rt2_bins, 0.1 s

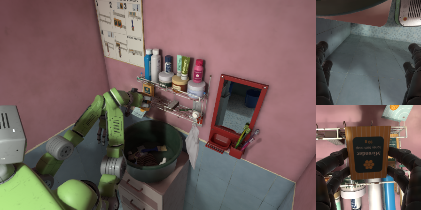R 660 -125 1498, 86 -9 -50, 12 99 3, 57, tips 18 -36 146, 18 37 146, -18 36 146, -18 -37 146. L 595 108 1202, 1 -1 -100, -100 8 -1, 126, tips 18 74 147, 18 -74 147, -18 -74 147, -18 74 147. Base. Camera -88 -542 2055, 75 34 -57, 41 -91 -1

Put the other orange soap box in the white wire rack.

0 131 128 128 127 122 128 169 128 128 128 128 128 128 128 128 128 128 128 128 128 128 128 128 128 128 0 128 128 128 128 128 128 128 128 128 128 128 128 128 128 128
